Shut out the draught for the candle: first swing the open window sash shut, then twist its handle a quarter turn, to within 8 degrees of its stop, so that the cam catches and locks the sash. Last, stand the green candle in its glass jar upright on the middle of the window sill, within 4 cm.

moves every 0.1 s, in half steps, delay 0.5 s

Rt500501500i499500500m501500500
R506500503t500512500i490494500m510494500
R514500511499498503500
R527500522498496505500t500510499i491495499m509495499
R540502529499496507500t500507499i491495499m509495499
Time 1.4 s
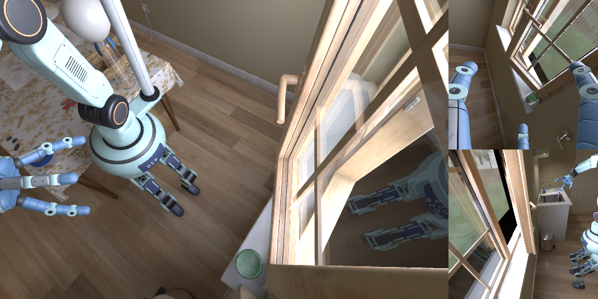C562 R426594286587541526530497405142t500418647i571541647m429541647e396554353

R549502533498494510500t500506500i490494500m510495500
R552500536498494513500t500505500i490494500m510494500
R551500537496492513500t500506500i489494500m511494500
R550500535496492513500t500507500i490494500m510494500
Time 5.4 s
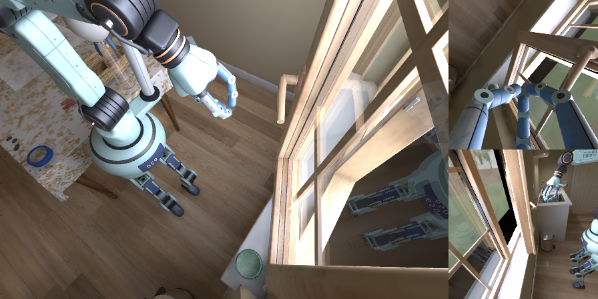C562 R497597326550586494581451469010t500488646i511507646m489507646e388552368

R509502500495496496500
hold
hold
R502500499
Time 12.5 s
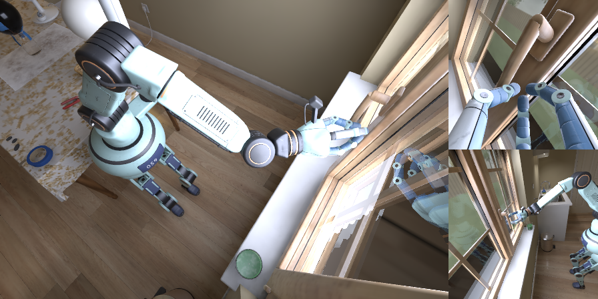C562 R574620320598505517517495402011t500486647i512506647m489506647e443574342

hold
R511498526501500502500t500459505i510506500m490506500
R497500524503498505500t500446501i520512500m479512500
R474502516504494512500t500435497i529517500m471517500
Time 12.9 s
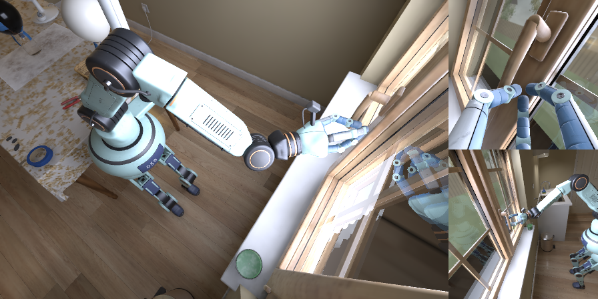C562 R575621322598496517517505402009t500489645i512506647m489506647e446577342

R449504511506490520500t500436498i532519500m469518500
R436506502508490528500t500439495
R431512475510494533500t500493499i512507499
R428516456511496535500t500517504
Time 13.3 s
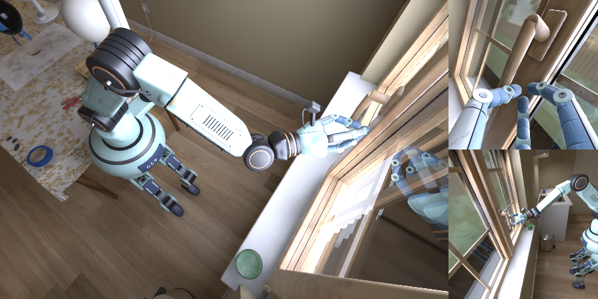C562 R575621322598496517517507402018t500486645i516509647m484509647e446576342

R431518455509496536500t500521505
R437520461508500537500t500513502
R439520457508502537500
R439520453508506537500
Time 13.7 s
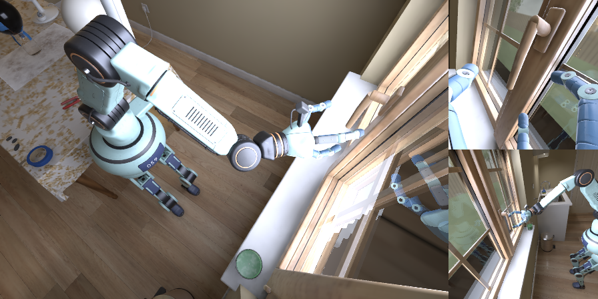C562 R561623320596514524521517404114t500419642i550529647m451528647e435569342

R444520453505508536500
R447524455502512535500
R448526452502514535500
R450526452501516533500
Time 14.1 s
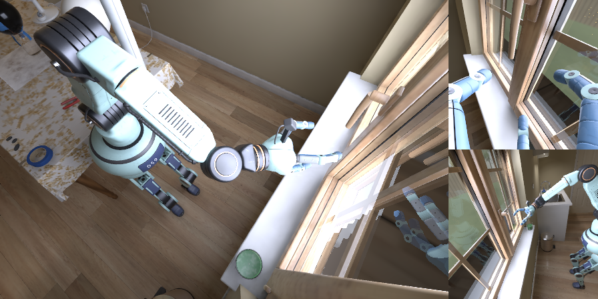C562 R548627312591534525517527405102t500440646i551529646m450529647e429566341

R448528448500520531500
R450530447498522530500
R453532448497522529500
R454534445494526528500
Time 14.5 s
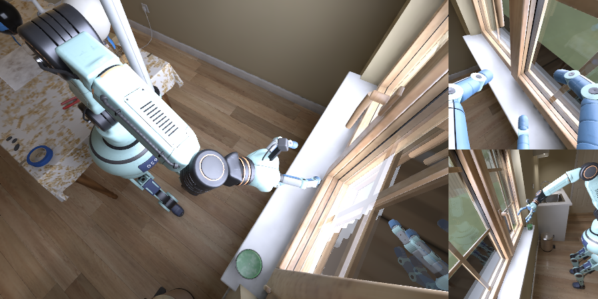C562 R534633300580557520500533406101t500441646i551529646m450529647e424564341

R454538443493528526500
R457540443491528522500
R458546441490530521500
R461550437487530518500
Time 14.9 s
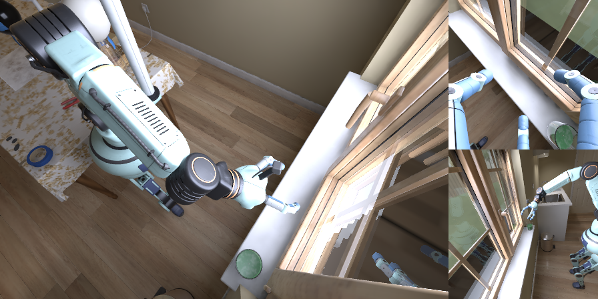C562 R523640288567573508479530407101t500441646i551529646m450529647e422563340

R464556435485530515500
R467564432483530511500
R472568433484528508500
R483566441487524505500
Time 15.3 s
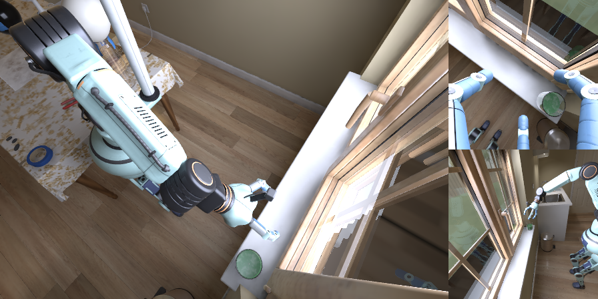C562 R514648277556583493458521412101t500441646i551529646m450529647e422563339

R492556454488516502500
R497542468491510500500
R500526482496506500500
R501512493
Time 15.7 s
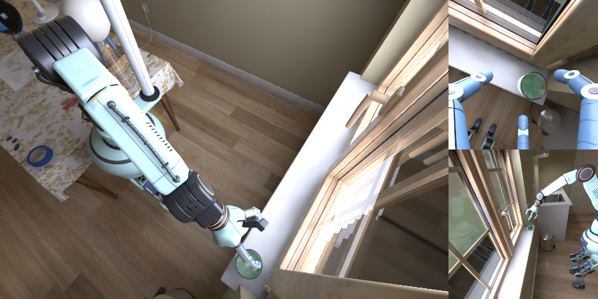C562 R505662260542586471436505423101t500441646i551529646m450529647e426567334

R502504499498502501500
R500502500
hold
hold
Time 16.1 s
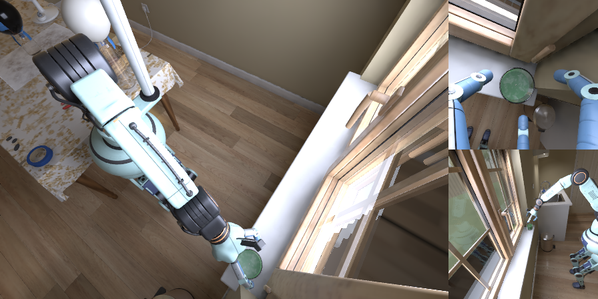C562 R504671252539584463430501429101t500441646i551529646m450529647e429571330

hold
R504508498
R506520495
R510538493
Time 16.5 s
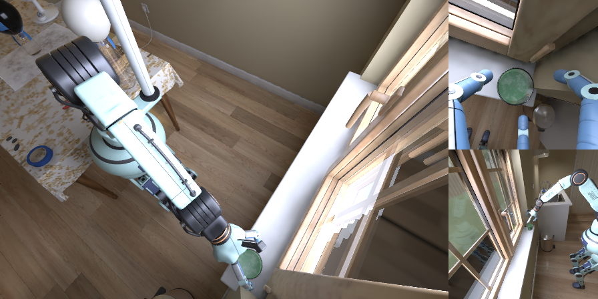C562 R504672252538584461429500429101t500441646i551529646m450529647e430571329

R510552493
R506556495
R504554498
R502548499
R502542499
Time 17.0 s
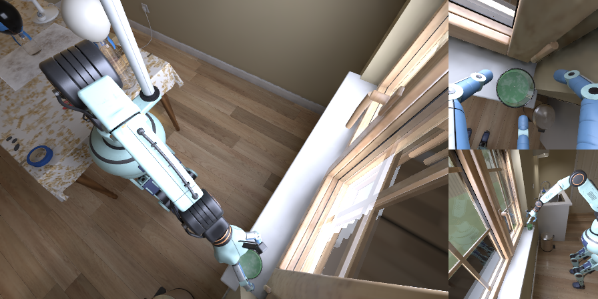C562 R505675251538584461429500429101t500441646i551529646m450529647e431573328

R500532500
R500524500
R500512500
hold
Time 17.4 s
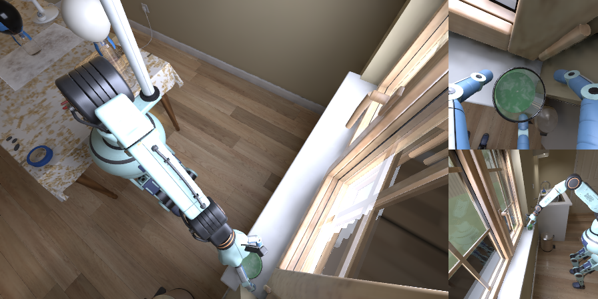C562 R507687250538584462429500429101t500441646i551529646m450529647e436578324

hold
Rt500503500i494497500m505497500
Rt500509500i489494500m510494500
Rt500509500i489494500m510494500
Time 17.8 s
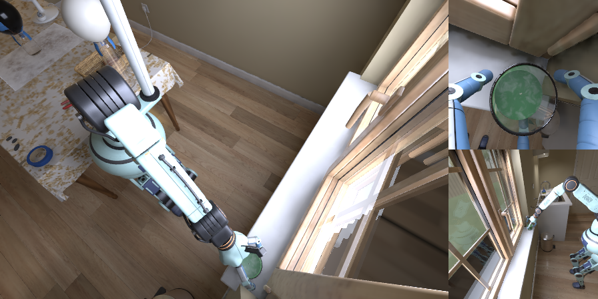C562 R507693250538584461429500429101t500441646i551529646m450529647e438581322

Rt500508500i489494500m505497500
Rt500495500i497498500m501500499
Rt500501500i493496499m509495499
Rt500509499i485491497m518490497
Rt500516498i479487494m523487495
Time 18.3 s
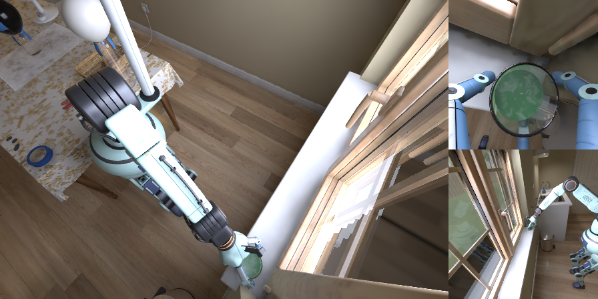C562 R507693250538584461429500429088t500447646i544526646m455526647e438582322

Ri479489495
Rm520488496
hold
hold
R499490503
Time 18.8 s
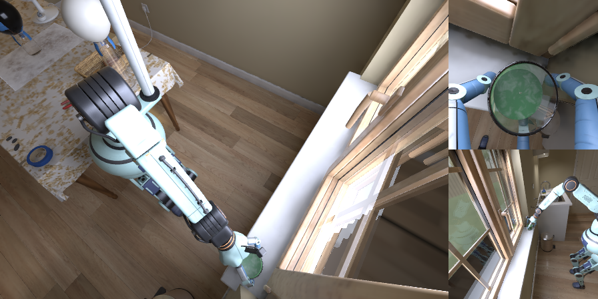C562 R507693250538584461429500429081t500448646i539522646m458524646e438582321

R500478504
R502460508
R503452514i483489496
R505456518
R504472516
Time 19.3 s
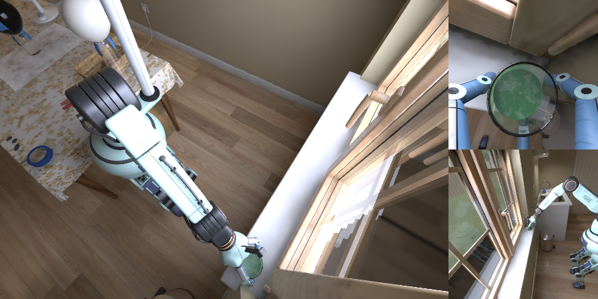C562 R507693250538584462429500429080t500449646i538522646m458524646e438581322

R503488510
hold
hold
R498496501
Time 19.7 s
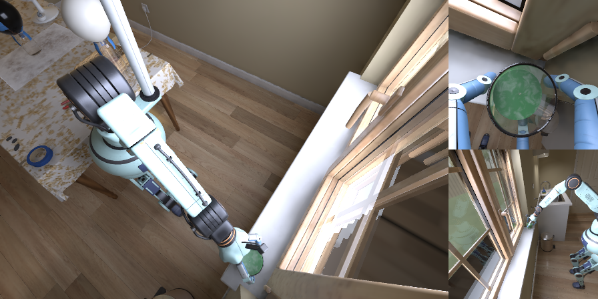C562 R507685253538584461429500429080t500448646i537522646m457523647e435577326

R499496503
R505496509500498500500
R510494520500496500500m522489496
R521492536500494500500
R533490555499490498500
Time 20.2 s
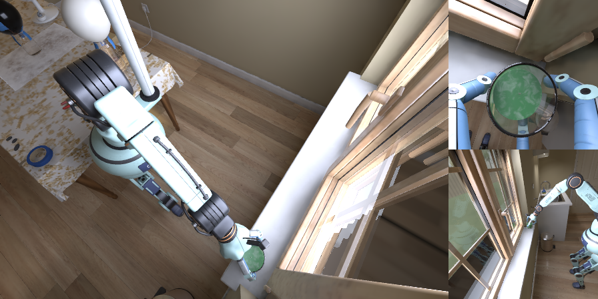C562 R508684254538584461429500429080t500448646i537522646m457523647e435576327

R544488572500486500500
R552488583502484499500
R559488587502482499500
R560490586500482500500
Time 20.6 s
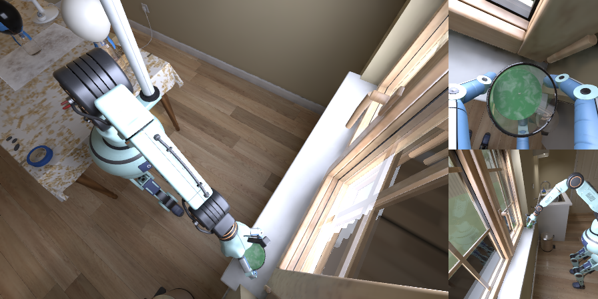C562 R509683257539584462431500428080t500449646i538522646m458524647e435575329

R563492587500482500500
R564492588502482499500
R563494587502482499500i483488496m521489495
R563494587500482500500
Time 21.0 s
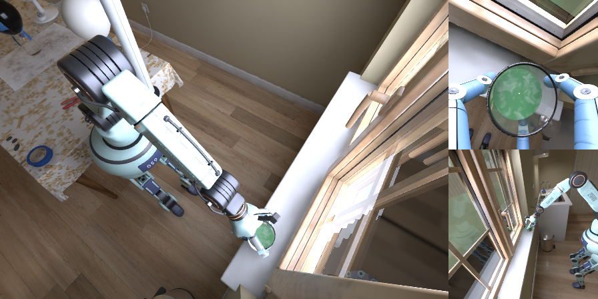C562 R520681273543584467439500421080t500448646i538522646m458524647e438573335

R567496585500482500500
R567496585502482499500
R565500581502482499500
R567500582501480497500
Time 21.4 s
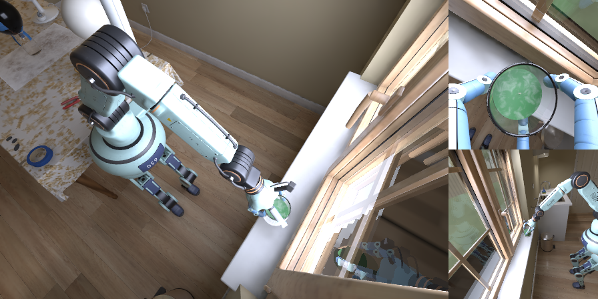C562 R533679292547584473450500414080t500448646i538522646m458524647e442574341

R567504582499480498500
R568504579500482500500
R568512579502484499500
R566520576501484497500
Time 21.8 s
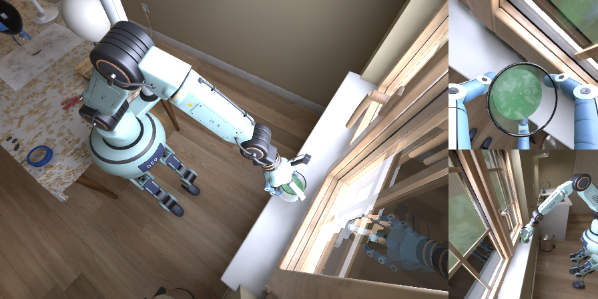C562 R548679310550584479462500408080t500448646i538522646m458524647e449577346

R557530563501484497500
R547538548502488499500
R527540526500492500500
R513536511
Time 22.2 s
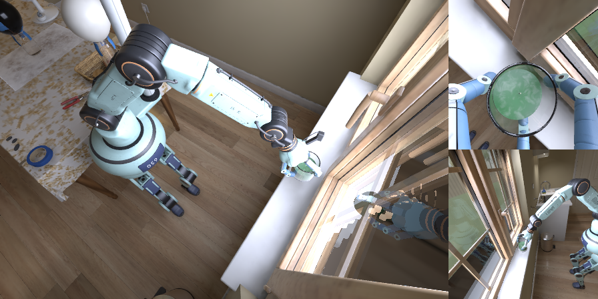C562 R561680326552584485474499404080t500448646i538522646m458524647e455582350

R504524503
R500516500
Rm520488495
R497502499
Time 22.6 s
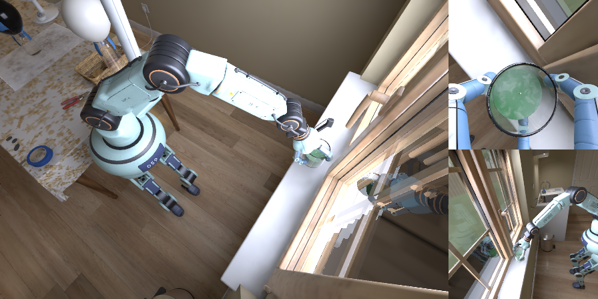C562 R575688341553584492484500401080t500448646i538521646m459524647e466594355

hold
hold
R500498500i482490496m518488496
hold
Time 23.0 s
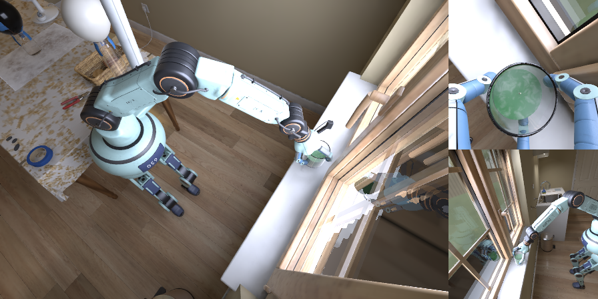C562 R576693342554584492486500401080t500448646i538521646m459524646e467596355

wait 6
Rt500514499m517488496
R500500500t500507500i492495499m508494499
Rt500499500i501500500m500501500
Rt500498500i502501500m498502500
Rt500496500i503502500m496502500
Rt500493500i510507500m492504500
Rt500495500i511507500
Rt500501500i507505500m496503500
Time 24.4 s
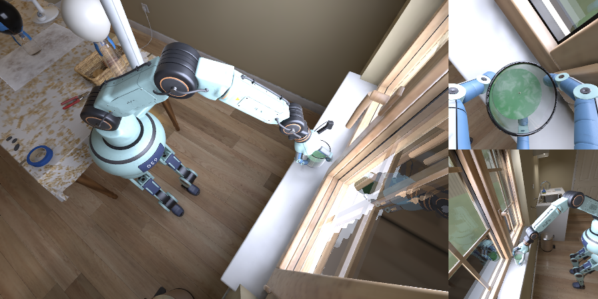C562 R576693342554584492486500401081t500447646i539521646m458523646e467596355

Rt500503500i502502500
R500494500t500502500i500501500
R497486499
R496466500
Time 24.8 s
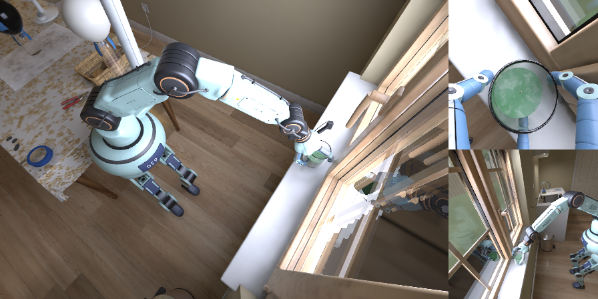C562 R576694342554584492486500401095t500441647i546526647m453527647e467596355

R492444502
R481426507
R468416512
R451420519
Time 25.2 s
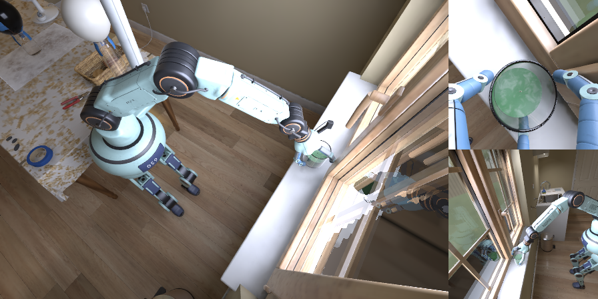C562 R576692342554584492486500401099t500443646i550529647m451529647e467595355

R435432527
R430450530
R432464529
R446480521
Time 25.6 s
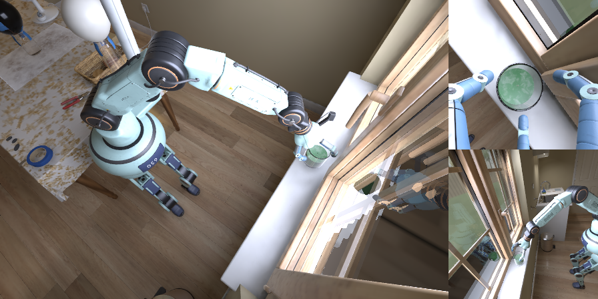C562 R572677343554584492485500401099t500443646i550529647m451529647e460586356

R464488514
R481496507
hold
hold
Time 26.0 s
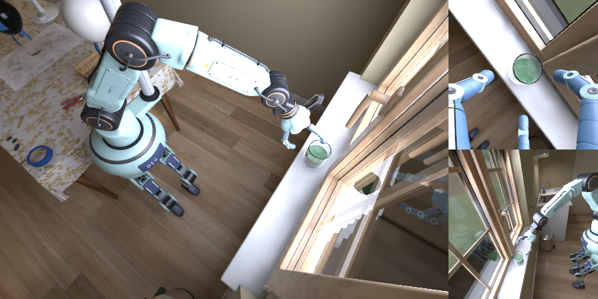C562 R558665349554584492486500401099t500443646i550529647m451529647e446572359

hold
R500500500
hold
hold
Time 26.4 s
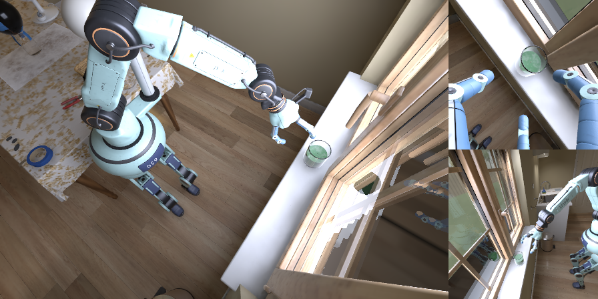C562 R552664351554584492486500401099t500443646i550529647m451529647e442569360

hold
hold
hold
hold
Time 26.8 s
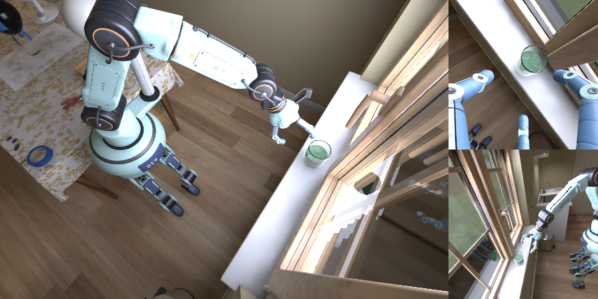C562 R552664351554584492486500401099t500443646i550529647m451529647e442569360

hold
hold
hold
hold
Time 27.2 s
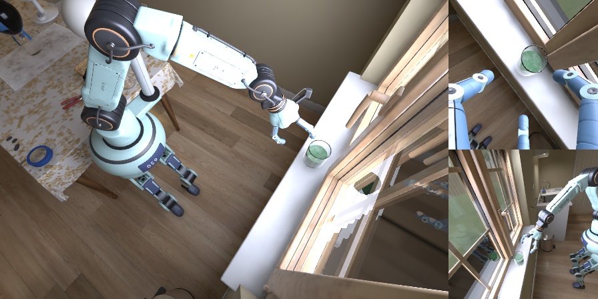C562 R552664351554584492486500401099t500443646i550529647m451529647e442569360

done
